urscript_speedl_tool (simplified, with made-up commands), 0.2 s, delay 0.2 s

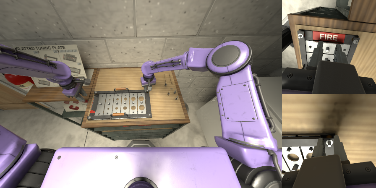R 48 583 407, 1 100 0, 98 -1 22, 23. L -354 499 289, 0 100 -1, 4 1 100, 28. Base. Head 0 58. Camera 629, 0 85 53, 100 0 0

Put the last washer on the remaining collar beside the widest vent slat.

right: speedl(in_tool([-0.004, 0.066, -0.087, 0.00, 0.00, -0.22]), a=5)
right: rq_move(178)
left: speedl(in_tool([0.000, 0.000, 0.000, 0.00, 0.00, 0.00]), a=5)
left: rq_move(178)
set_base([0.000, 0.000, 0.00])
set_head([0.00, 0.00])
